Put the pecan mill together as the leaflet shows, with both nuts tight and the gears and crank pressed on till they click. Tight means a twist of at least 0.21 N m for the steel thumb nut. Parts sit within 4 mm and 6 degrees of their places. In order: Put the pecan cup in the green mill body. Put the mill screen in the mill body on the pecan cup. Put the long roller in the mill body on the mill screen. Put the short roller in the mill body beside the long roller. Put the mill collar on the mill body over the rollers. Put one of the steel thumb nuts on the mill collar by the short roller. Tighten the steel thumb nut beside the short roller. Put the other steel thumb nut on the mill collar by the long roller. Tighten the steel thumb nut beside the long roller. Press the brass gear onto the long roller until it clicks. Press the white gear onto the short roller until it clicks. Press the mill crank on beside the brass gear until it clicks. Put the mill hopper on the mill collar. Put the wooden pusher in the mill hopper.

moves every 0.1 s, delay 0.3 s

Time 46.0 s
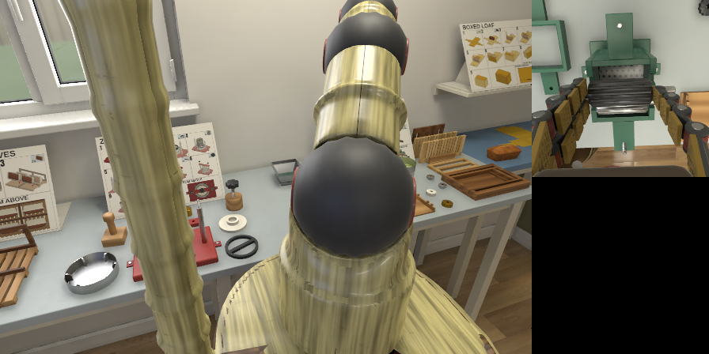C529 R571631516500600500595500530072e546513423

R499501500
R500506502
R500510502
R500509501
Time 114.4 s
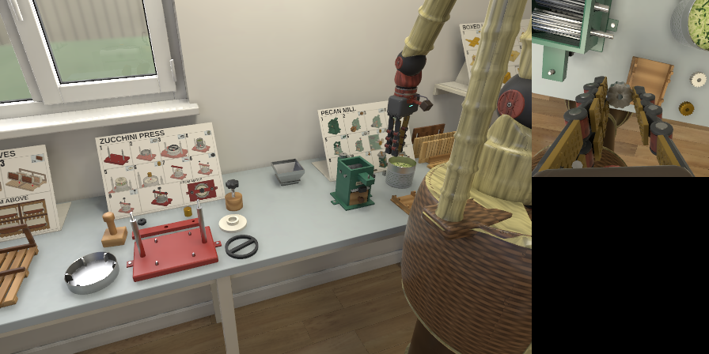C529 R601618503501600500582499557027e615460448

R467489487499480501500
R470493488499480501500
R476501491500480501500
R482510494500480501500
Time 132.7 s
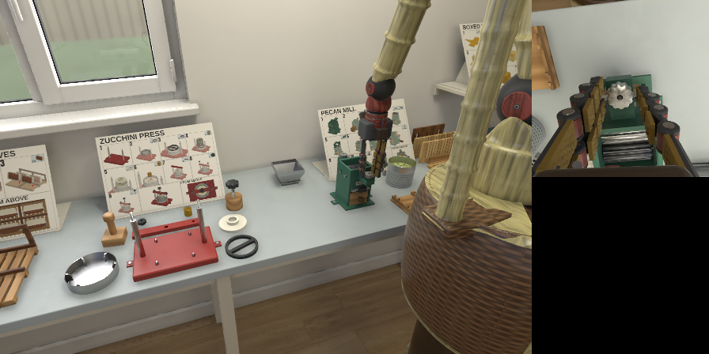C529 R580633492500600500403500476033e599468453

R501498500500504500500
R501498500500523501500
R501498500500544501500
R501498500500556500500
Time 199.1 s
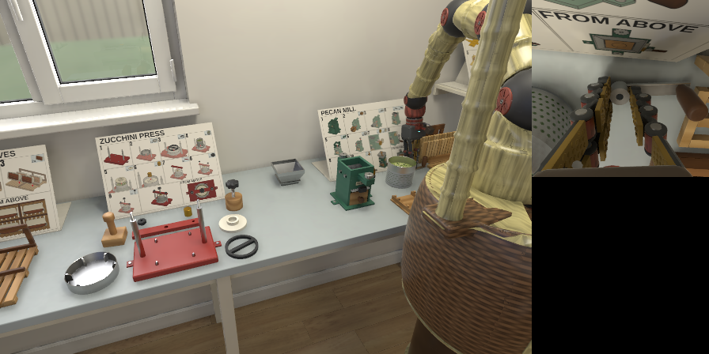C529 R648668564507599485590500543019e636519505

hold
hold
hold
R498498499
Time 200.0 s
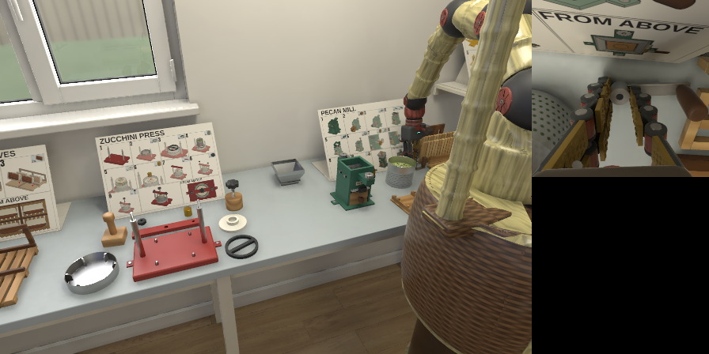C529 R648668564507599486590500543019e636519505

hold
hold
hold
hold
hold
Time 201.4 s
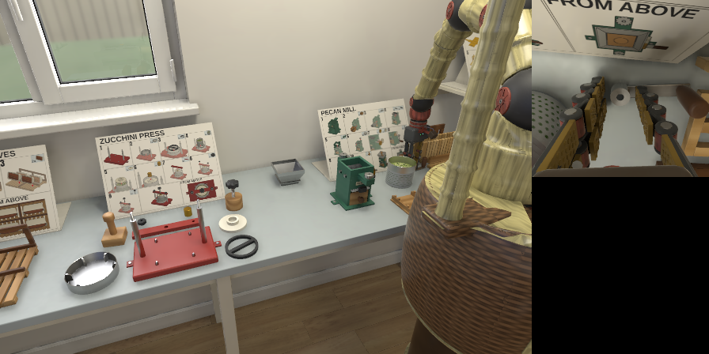C529 R648668564501600499590500543034e639513501

R501498498512500505500
R500498498509500504500
R500497499507500503500
hold
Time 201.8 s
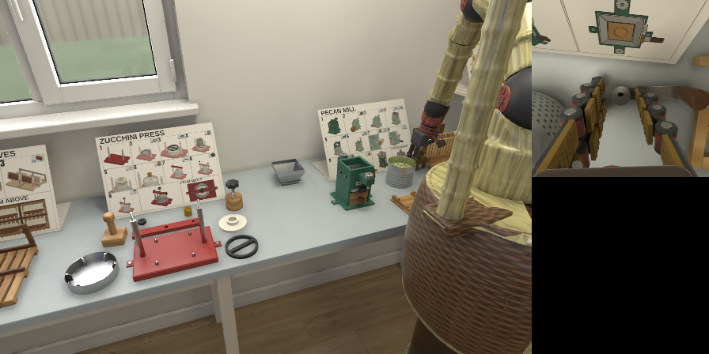C529 R649668563490597520591500542034e644509496

hold
hold
R500500498
R501500498500500500478
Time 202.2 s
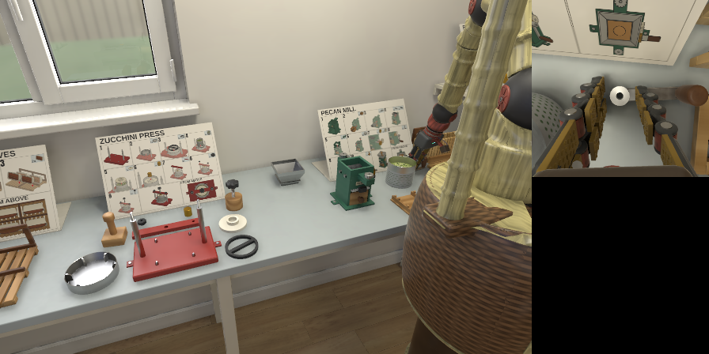C529 R649667563486595530591500542034e646511489

hold
hold
hold
hold
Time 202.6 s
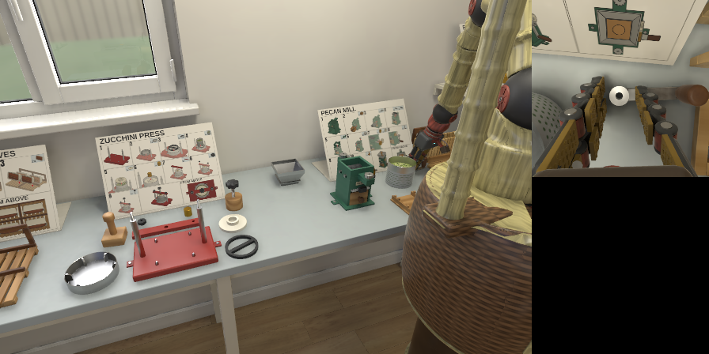C529 R649668562486595529591500542034e646512489

hold
hold
hold
hold
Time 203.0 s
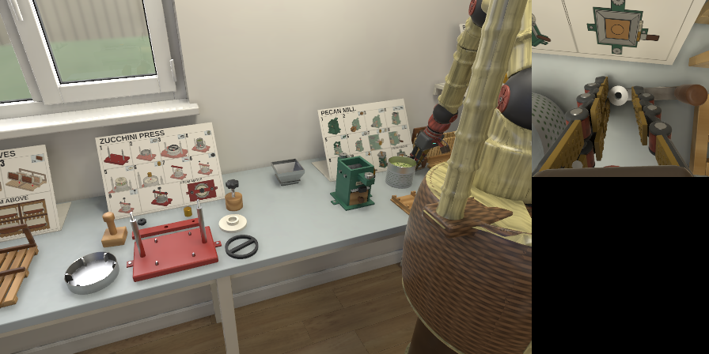C529 R649668563486595529591500542022e646512489

hold
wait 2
R501484493
R503469488500501501500
R505454485499501508500
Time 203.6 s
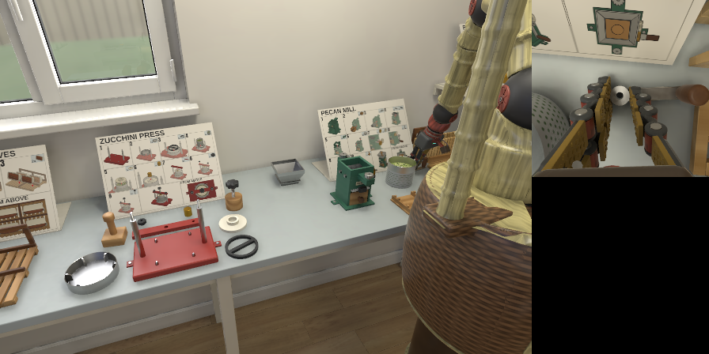C529 R649668563486595529591500542019e646512489

R505450482497502515500
R506447482495502519500
R505448482495502520500
R503449482494502520500
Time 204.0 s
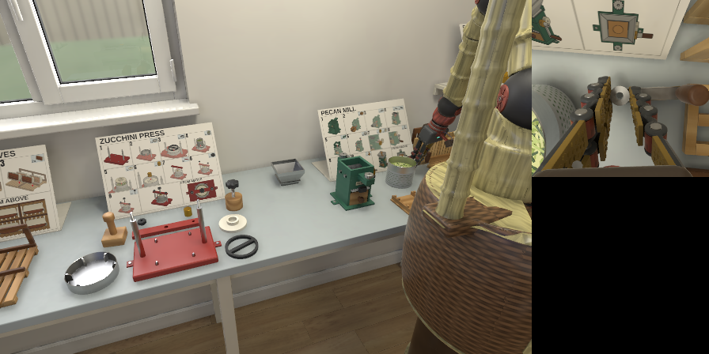C529 R650658559483594529591504541019e648503485

R500451482494502520500
R494456481494501520500
R486463479494501521500
R477471477494501521500
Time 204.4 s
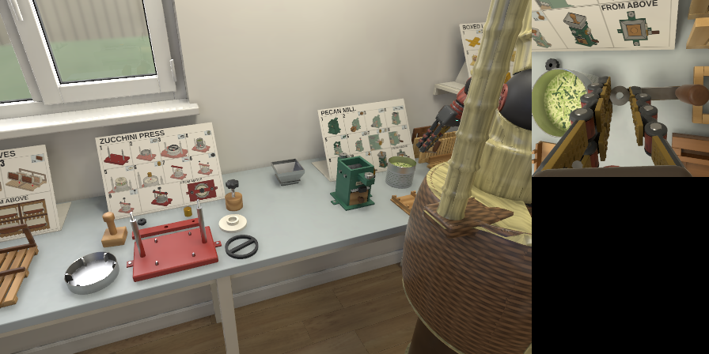C529 R653637552459588524588531536019e656492477

R469479476494501520500
R460487475494501520500
R454492474493501520500
R450495473493500521500
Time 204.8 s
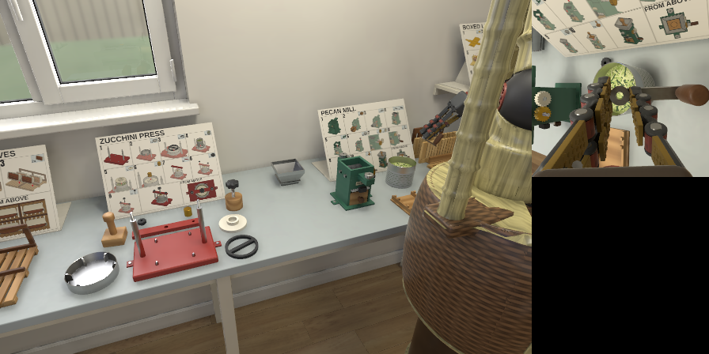C529 R649623544437576518577556531019e661488473

R451495474493500521500
R452497473493500520500
R454499474493500520500
R459505477493500520500
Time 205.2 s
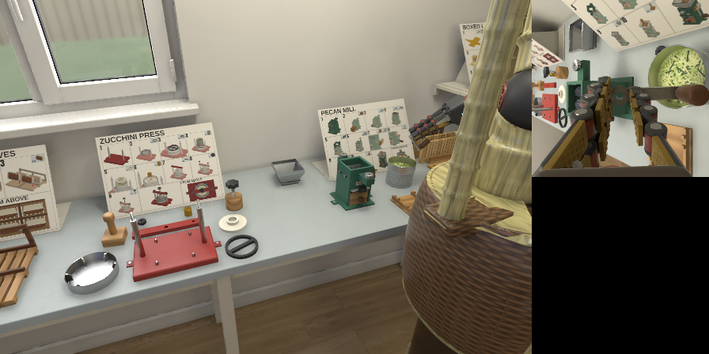C529 R631619534419558512559578523019e661491474

R466513480492499520500
R476525486492499520500e508558531
R485534491493499519500e512569533
R492541495493499517500
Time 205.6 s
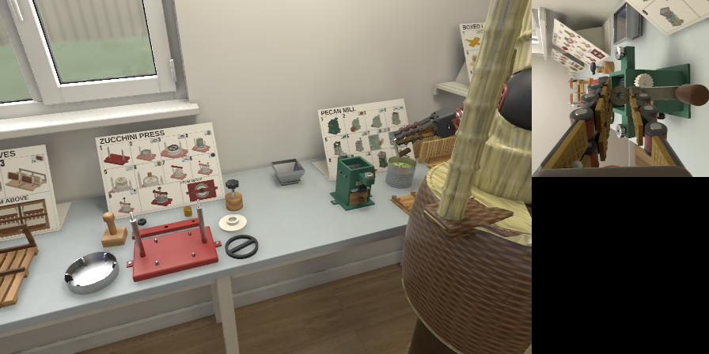C529 R613619524407535507536592513019e660499479

R494541496494499514500
R492533496497500509500
R489525495499501504500
R492513496
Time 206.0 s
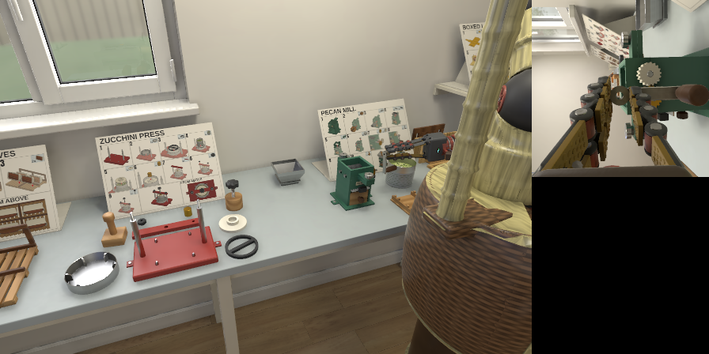C529 R607633520401510502510599502019e664525491

hold
R500498499500500499500
hold
R499499499
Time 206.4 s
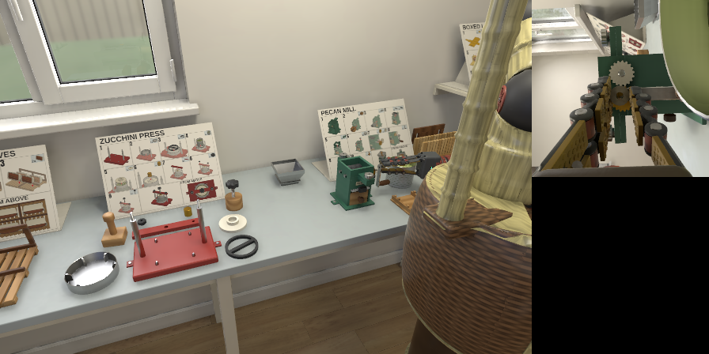C529 R603644519400500502500600499019e663542494

R497500495500500501500
R495500491499501501500
R493499490499501501500
R493498494
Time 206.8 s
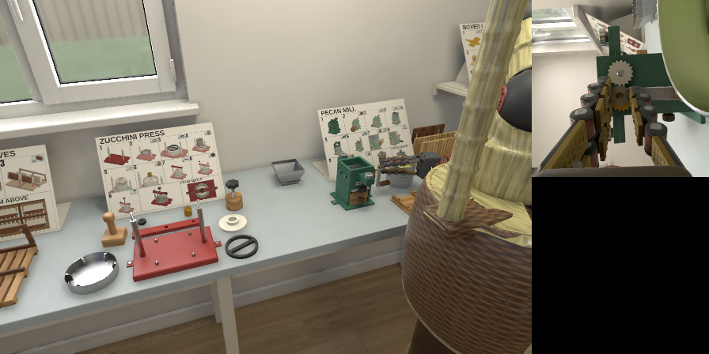C529 R604644519400501502501600499019e663541494

R493498496
R494499497
hold
hold
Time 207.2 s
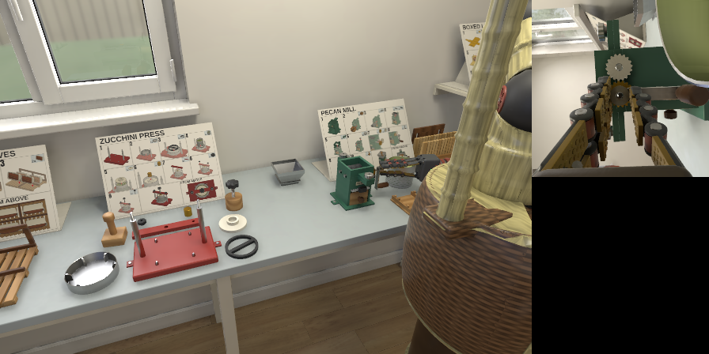C529 R602645516400500503500600498019e663542494

R499498499
hold
hold
R498498498
R497498498
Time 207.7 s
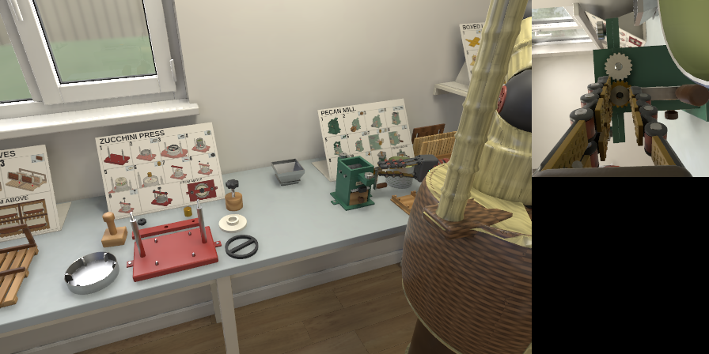C529 R600645516400500503500600498019e662542494

R495498498
hold
hold
hold
R496498498
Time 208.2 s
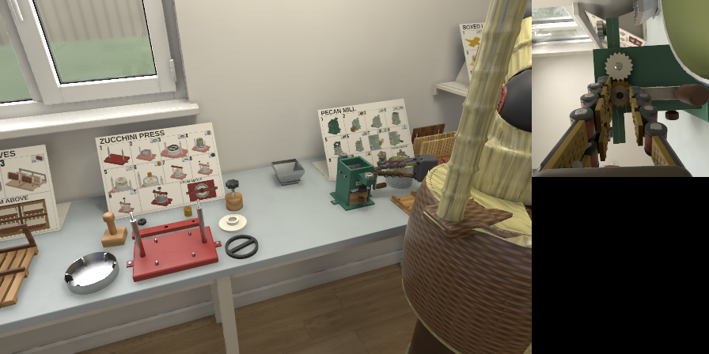C529 R599645516400500503500600498019e661541494

R493498497
R492498496
R494498497
R495498497
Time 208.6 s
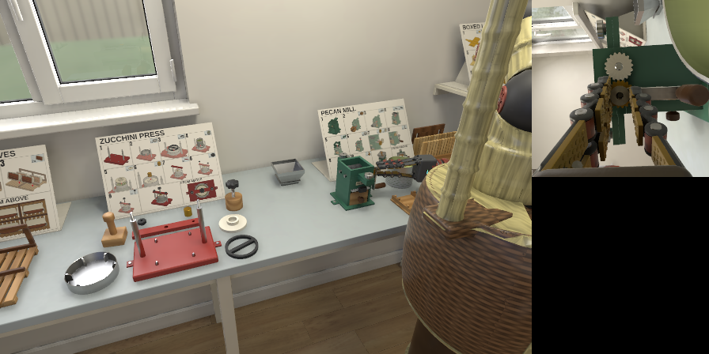C529 R598645515400500503500600498019e661541494

R495498497
hold
R496498498
R499498499
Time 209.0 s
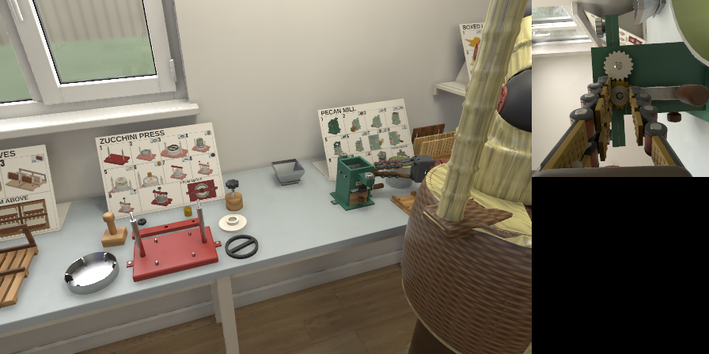C529 R597645515400500503500600498019e659541495

R501498499
R504498500
R505498501
R504498501
